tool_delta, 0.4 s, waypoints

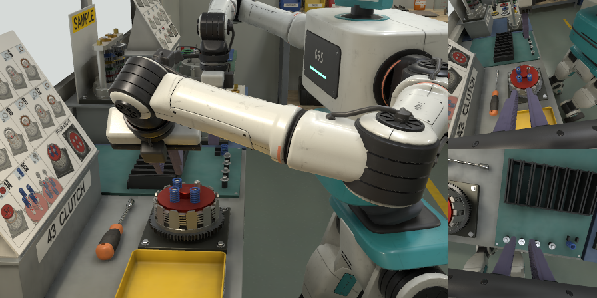R -24 439 1176, 0 100 -1, 5 1 100, 28. L -92 352 808, 4 71 71, 100 0 -5, 20. Base. Camera 549, 0 37 93, 100 0 0

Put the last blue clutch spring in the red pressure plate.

R483653534499500500500 L500500500500500500500
